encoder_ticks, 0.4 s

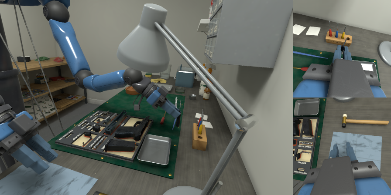R joints 27 -6 131 25 -92 -32, 468 -306 92, 62 15 -77, 24 -97 0, 27. L joints -20 26 83 -18 -57 23, 739 43 108, 82 -1 -57, 0 -100 2, 11. Torso joints 695. Base. Camera 765 -539 374, -23 91 -34, 96 26 5
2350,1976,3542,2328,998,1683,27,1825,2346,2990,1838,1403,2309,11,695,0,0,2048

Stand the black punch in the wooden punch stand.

2349,1975,3543,2327,999,1684,27,1816,2491,2742,1805,1499,2362,0,695,0,0,2048
